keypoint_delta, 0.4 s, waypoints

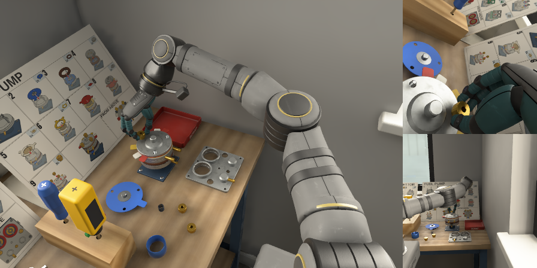R -168 530 563, 0 100 -1, -89 0 -46, 15, tips 14 24 104, 21 52 106, 6 52 105. Base. Camera 638, -2 69 72, 100 3 0

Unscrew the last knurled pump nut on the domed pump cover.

R502500501505499465491499532t500497500i500504499m500503500 B500500500
